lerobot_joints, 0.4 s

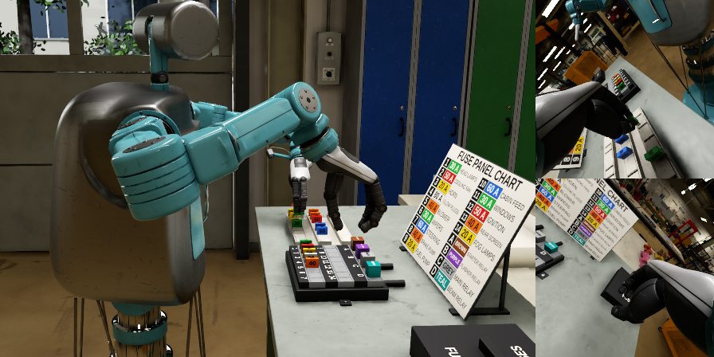R joints 119 83 -94 133 -104 78 -129, 417 -327 246, 0 0 -100, 100 1 0, 27, tips 15 26 124, 21 68 126, 4 68 125. L joints 57 75 -61 104 124 -66 -76, 395 290 90, 0 -17 -99, -1 99 -17, 4, tips 15 -38 124, 21 -57 125, 4 -57 125. Torso joints 318. Base. Camera 219 -1284 559, 6 97 -24, 100 -6 1
{"right_j1.pos": 118.7, "right_j2.pos": 83.5, "right_j3.pos": -93.6, "right_j4.pos": 133.2, "right_j5.pos": -103.8, "right_j6.pos": 77.5, "right_j7.pos": -129.2, "right_grip.pos": 28, "right_thumb_x.pos": 14.7, "right_thumb_y.pos": 26.1, "right_thumb_z.pos": 124.4, "right_index_x.pos": 21.1, "right_index_y.pos": 67.7, "right_index_z.pos": 125.5, "right_middle_x.pos": 4.2, "right_middle_y.pos": 68.3, "right_middle_z.pos": 125.0, "left_j1.pos": 57.2, "left_j2.pos": 75.1, "left_j3.pos": -60.7, "left_j4.pos": 103.8, "left_j5.pos": 123.8, "left_j6.pos": -65.6, "left_j7.pos": -75.6, "left_grip.pos": 4, "left_thumb_x.pos": 14.9, "left_thumb_y.pos": -38.0, "left_thumb_z.pos": 123.9, "left_index_x.pos": 20.8, "left_index_y.pos": -56.8, "left_index_z.pos": 125.3, "left_middle_x.pos": 4.2, "left_middle_y.pos": -57.3, "left_middle_z.pos": 124.6, "t1.pos": 317.5, "forward.pos": 0.0, "left.pos": 0.0, "turn_left.pos": 0.0}

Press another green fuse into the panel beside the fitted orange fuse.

{"right_j1.pos": 118.7, "right_j2.pos": 83.5, "right_j3.pos": -93.6, "right_j4.pos": 133.2, "right_j5.pos": -103.8, "right_j6.pos": 77.5, "right_j7.pos": -129.2, "right_grip.pos": 28, "right_thumb_x.pos": 14.7, "right_thumb_y.pos": 25.7, "right_thumb_z.pos": 124.5, "right_index_x.pos": 21.0, "right_index_y.pos": 67.4, "right_index_z.pos": 125.6, "right_middle_x.pos": 4.2, "right_middle_y.pos": 68.4, "right_middle_z.pos": 125.0, "left_j1.pos": 61.9, "left_j2.pos": 65.9, "left_j3.pos": -61.5, "left_j4.pos": 114.0, "left_j5.pos": 111.3, "left_j6.pos": -61.5, "left_j7.pos": -53.9, "left_grip.pos": 0, "left_thumb_x.pos": 16.1, "left_thumb_y.pos": -53.3, "left_thumb_z.pos": 118.0, "left_index_x.pos": 20.2, "left_index_y.pos": -46.5, "left_index_z.pos": 121.5, "left_middle_x.pos": 4.4, "left_middle_y.pos": -52.0, "left_middle_z.pos": 122.0, "t1.pos": 317.4, "forward.pos": 0.0, "left.pos": 0.0, "turn_left.pos": 0.0}
